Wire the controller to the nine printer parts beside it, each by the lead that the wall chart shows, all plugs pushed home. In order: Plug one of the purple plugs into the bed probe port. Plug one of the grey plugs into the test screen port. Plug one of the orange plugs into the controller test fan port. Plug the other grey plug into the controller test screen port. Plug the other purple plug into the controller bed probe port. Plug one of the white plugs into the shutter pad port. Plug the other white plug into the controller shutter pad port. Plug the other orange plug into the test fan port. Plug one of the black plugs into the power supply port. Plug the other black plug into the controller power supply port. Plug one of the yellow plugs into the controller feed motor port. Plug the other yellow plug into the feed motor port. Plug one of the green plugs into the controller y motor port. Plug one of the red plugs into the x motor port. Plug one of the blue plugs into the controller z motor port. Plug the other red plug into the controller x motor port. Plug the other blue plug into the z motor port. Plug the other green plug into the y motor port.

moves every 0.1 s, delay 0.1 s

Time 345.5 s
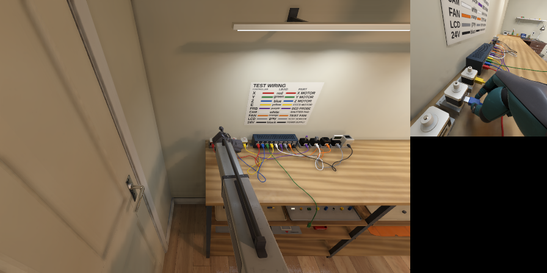C539 R548701469499586550600499502000t515538622i516561622m507533571r492529564l483531557e523654417

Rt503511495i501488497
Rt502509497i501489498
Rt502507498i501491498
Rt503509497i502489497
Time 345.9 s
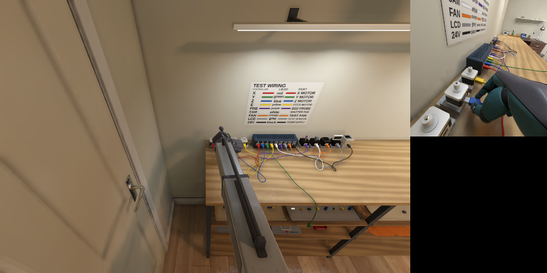C539 R548701469499586550600499502000t516538621i516562622m507533570r492529564l483531557e523654417

Rt503512495
Ri501488497
R500501500t503516493i502484495
R500501496t504516493i503482495
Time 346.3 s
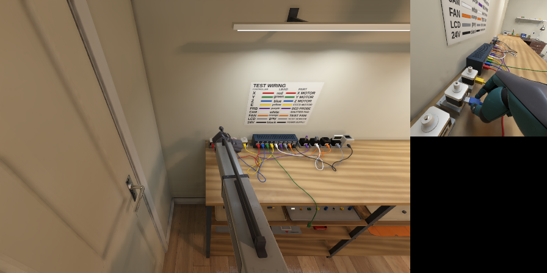C539 R548701469499586551600499502000t516537622i516562622m507533570r492529564l483531557e523654416

R500501493t503515495i502484496
R500500494t501510497i501490498
Rt500508497i501492498
Ri501494499m500500501
